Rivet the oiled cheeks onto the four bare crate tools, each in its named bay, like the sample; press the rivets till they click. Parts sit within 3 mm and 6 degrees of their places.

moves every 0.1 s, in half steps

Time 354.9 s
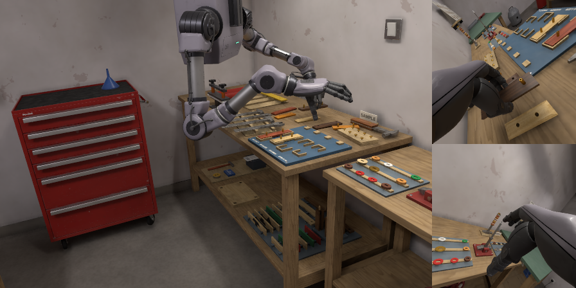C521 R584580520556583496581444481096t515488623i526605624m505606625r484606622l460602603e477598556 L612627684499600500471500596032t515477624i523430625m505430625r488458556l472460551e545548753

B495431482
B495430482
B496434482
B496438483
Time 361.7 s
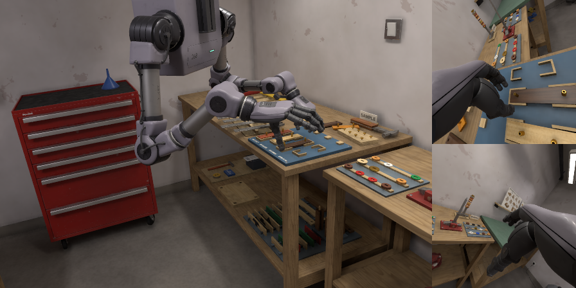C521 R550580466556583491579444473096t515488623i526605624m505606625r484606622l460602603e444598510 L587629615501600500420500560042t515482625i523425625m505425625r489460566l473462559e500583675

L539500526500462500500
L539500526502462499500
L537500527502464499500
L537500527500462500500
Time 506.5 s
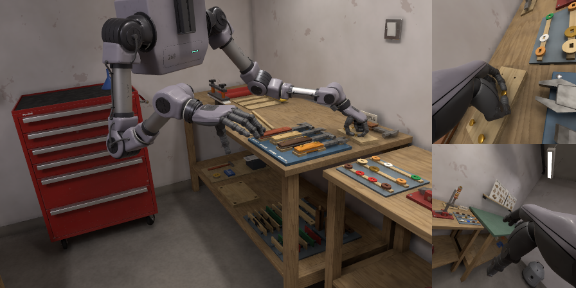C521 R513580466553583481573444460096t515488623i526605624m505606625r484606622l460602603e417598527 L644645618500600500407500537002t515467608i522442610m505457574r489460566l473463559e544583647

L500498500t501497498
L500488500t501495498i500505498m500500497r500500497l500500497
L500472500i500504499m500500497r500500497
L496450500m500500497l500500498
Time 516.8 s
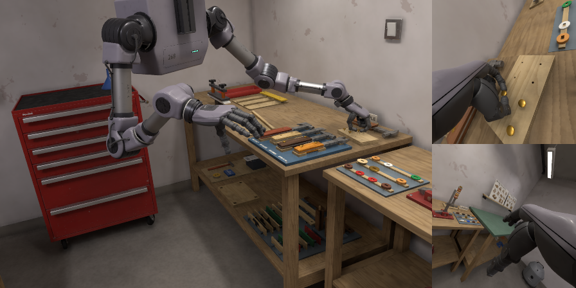C521 R513580466553583481573444460096t515488623i526605624m505606625r484606622l460602603e417598527 L651645632500600500407500537002t516467608i522444609m505456572r489460565l473462558e551577649

L500480500t501495498i500506497m500500497l500500497
L496458502i500505498m500500497r500500497
L488436499m500500497r500500497l500500498
L464432499m500500497l500500498
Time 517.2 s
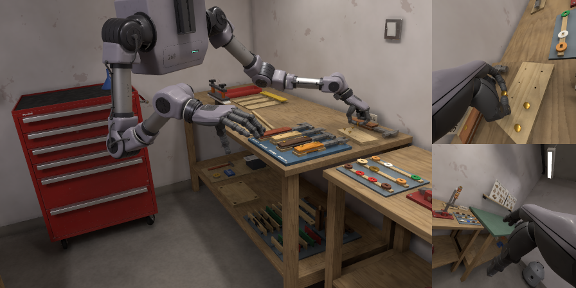C521 R513580466553583482573444460096t515488623i526605624m505606625r484606622l460602603e417598527 L650637632500600500407500537002t515467608i522444609m505456569r489460561l473462556e549576655

L428448498m500500497r500499497l500500498
L400472498
L387490495m500500497r500499497l500499498
L387498493
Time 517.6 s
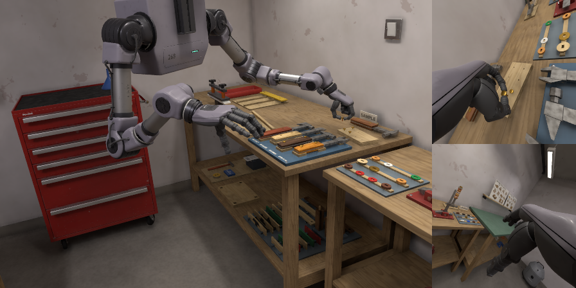C521 R513580466553583482573444460096t515488623i526605624m505606625r484606622l460602603e417598526 L630629631501600501407500537002t515467608i522444609m505456565r488458558l473462553e536574675

L387500493
L387502495499502503500m500499498r500499499l500499499
L388502497
L390502496
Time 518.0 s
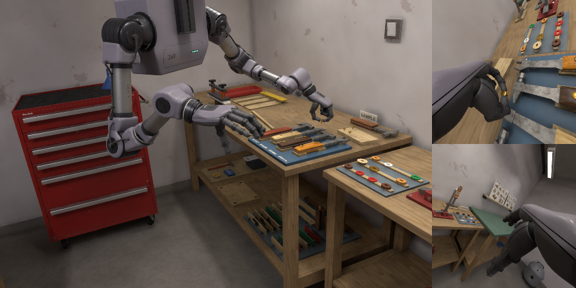C521 R513580466553583482573444460096t515488623i526605624m505606625r484606622l460602603e417598526 L606629630500600501407500537002t515467608i522444609m505455563r488458556l472461552e525565692

L388502497t500495498l500499499
L390504496
L390504496
L403510497
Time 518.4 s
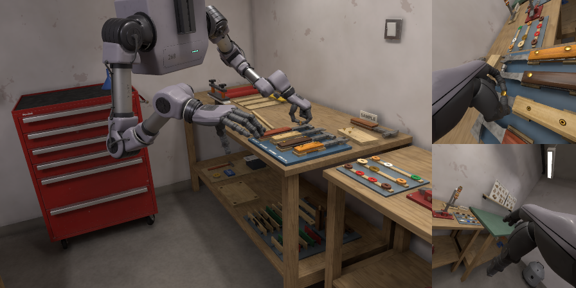C521 R513580466553583482573444460096t515488623i526605624m505606625r484606622l460602603e417598526 L583629630500600501407500537002t514467608i522444609m505455563r488457556l472460551e515558701

L430518497
L461516496
L484508499
hold
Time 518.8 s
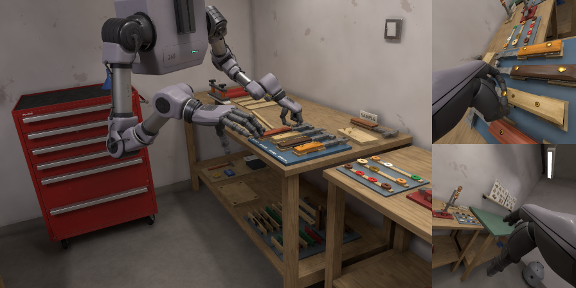C521 R513580466553583481573444460096t515488623i526605624m505606625r484606622l460602603e417598527 L576632629500600500407500537002t514467608i522444609m505455563r488457556l472460551e504562700

L501500502
hold
hold
hold
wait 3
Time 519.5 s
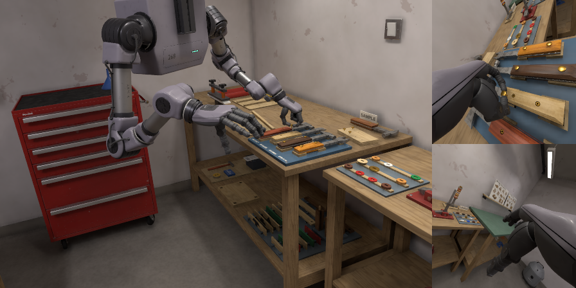C521 R513580466553583481573444460096t515488623i526605624m505606625r484606622l460602603e417598527 L576632629500600500407500537002t514467608i522444609m505455563r488457556l472460551e504561701

L501512493
L500522487
L496524486
L497518495
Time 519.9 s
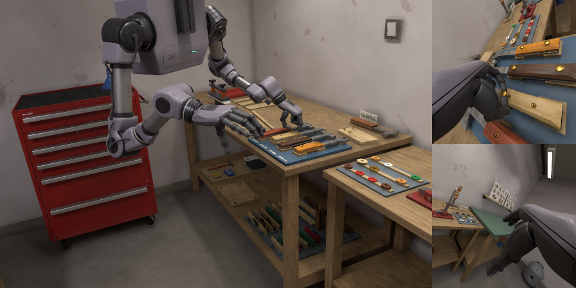C521 R513580466553583481573444460096t515488623i526605624m505606625r484606622l460602603e417598527 L576635627500600500407499537002t514467608i522444609m505455563r488457556l472460551e499569695

L501512502
L501510502
hold
hold
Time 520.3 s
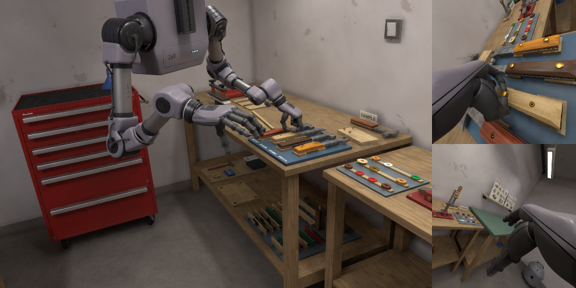C521 R513580466553583481573444460096t515488623i526605624m505606625r484606622l460602603e417598527 L576638628500600500407500537002t514467608i522444609m505455563r488457556l472460551e497571694

hold
L500502500
L500506500
hold
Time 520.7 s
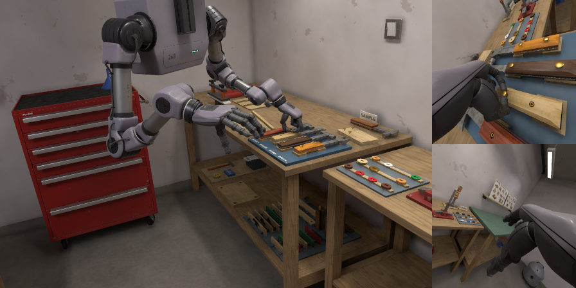C521 R513580466553583481573444460096t515488623i526605624m505606625r484606622l460602603e417598527 L576638628500600500407500537002t514467608i522444609m505455563r488457556l472460551e497571693

hold
L500500500
hold
Lt502496499i500503499
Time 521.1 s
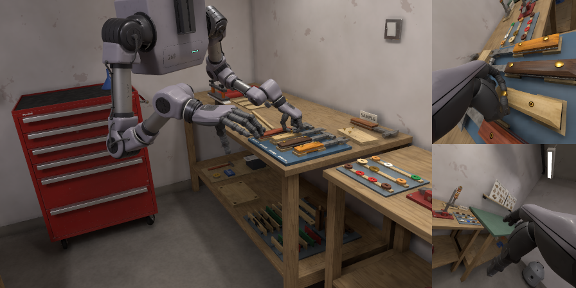C521 R513580466553583481573444460096t515488623i526605624m505606625r484606622l460602603e417598527 L576638628500600500407500538002t514467608i522444609m505455563r488457556l472460551e497572693

Lt501499500i500501500
Lt500501500i500500499
Li500499500
Lt499501499i500499499
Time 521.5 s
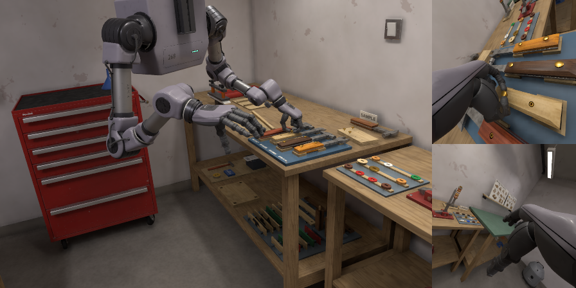C521 R513580466553583481573444460096t515488623i526605624m505606625r484606622l460602603e417598527 L576638628500600500407500537004t515468608i522443610m505455563r488457556l472460551e497572693

Lt500501500i500499500
Lt500503500i500497500
Lt501505500i501494500m500501503r500501503l500501502
Lt501503500m500501506r500501505l501502505
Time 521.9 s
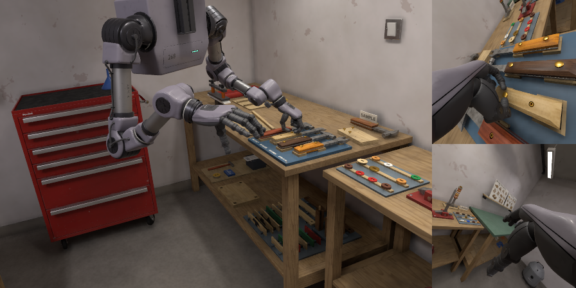C521 R513580466553583481573444460096t515488623i526605624m505606625r484606622l460602603e417598527 L576638628500600500407500537010t515472608i522438609m505456564r488458558l472461552e497572693

Lm500500507r500501505l501502506
L502496499t500499500m500500506r500501505l500501505
L512480501m500500506r500501505l500500504
L529464502r500501504
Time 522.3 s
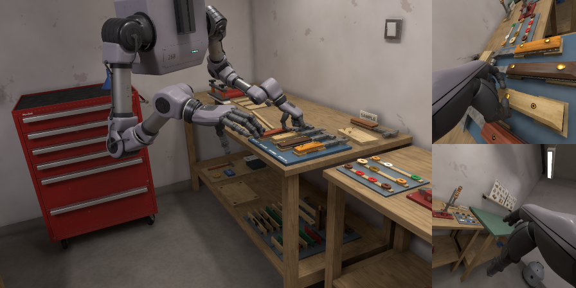C521 R513580466553583481573444460096t515488623i526605624m505606625r484606622l460602603e417598527 L577636628500600500407500537010t515472608i522437609m505456573r489460565l473462559e498570694

L563468503
L594482502
L610492504t500500501
L611496506
